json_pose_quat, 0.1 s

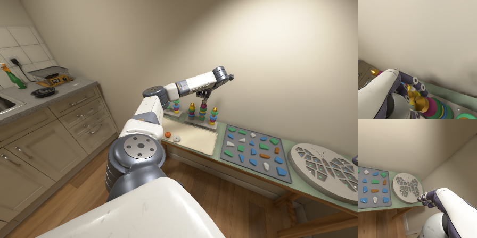R 477 31 424, 0 0 -100, 100 0 0, 96, tips 15 -12 123, 21 106 124, 4 106 125, -13 107 122, -28 104 102. L 542 596 203, 0 0 -100, -2 -100 0, 7, tips -2 -30 124, 33 -60 126, 7 -45 69, -10 -42 62, -22 -40 56. Base. Head 63 40. Camera 89 76 608, 35 68 -64, 89 -46 0
{"right": {"position": [0.477, 0.031, 0.424], "rotation": [0.000, -0.707, -0.707, 0.000], "gripper": 0.096, "thumb": [0.015, -0.012, 0.123], "index": [0.021, 0.106, 0.124], "middle": [0.004, 0.106, 0.125], "ring": [-0.013, 0.107, 0.122], "little": [-0.028, 0.104, 0.102]}, "left": {"position": [0.542, 0.596, 0.203], "rotation": [0.002, 1.000, -0.010, -0.001], "gripper": 0.007, "thumb": [-0.002, -0.030, 0.124], "index": [0.033, -0.060, 0.126], "middle": [0.007, -0.045, 0.069], "ring": [-0.010, -0.042, 0.062], "little": [-0.022, -0.040, 0.056]}, "base": [0.000, 0.000, 0.000], "head": [1.094, 0.694]}

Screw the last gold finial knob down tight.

{"right": {"position": [0.477, 0.031, 0.423]}, "left": {"rotation": [0.002, 1.000, -0.010, 0.000], "gripper": 0.017, "thumb": [0.010, -0.023, 0.124], "index": [0.022, -0.068, 0.126], "little": [-0.021, -0.041, 0.055]}, "head": [1.092, 0.693]}
